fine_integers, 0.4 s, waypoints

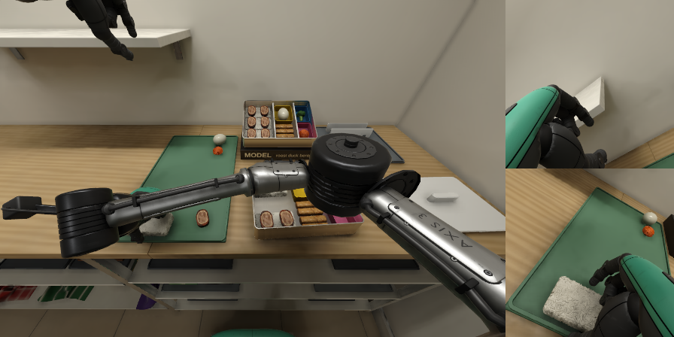R 371 247 33, 2 21 -98, 100 -2 1, 45, tips 15 5 125, 15 88 125, 7 43 74, -10 41 66, -21 39 59. L 532 219 364, 58 0 -81, -81 -1 -58, 21, tips 16 -22 124, 15 -72 126, 6 -43 74, -10 -40 66, -21 -39 60. Base. Head 0 34. Camera 153 0 400, 74 -1 -67, -1 -100 0
37076,24699,3327,-21324,-20981,-2457,4543,1505,505,12453,1512,8786,12509,651,4310,7392,-993,4052,6572,-2107,3920,5943,53165,21902,36432,-18715,18559,-6012,2053,1555,-2193,12395,1539,-7167,12573,593,-4327,7446,-954,-3998,6641,-2136,-3902,5976,0,0,0,-61,5908

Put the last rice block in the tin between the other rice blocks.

37021,24718,3133,-21336,-20987,-2446,3824,1506,1005,12453,1512,8186,12509,649,4311,7402,-995,4051,6581,-2160,3922,5957,53147,21873,36472,-18711,18557,-6015,2043,1551,-2191,12391,1508,-7113,12513,553,-4345,7400,-956,-4000,6654,-2120,-3905,6008,-12,5,1,-48,5896
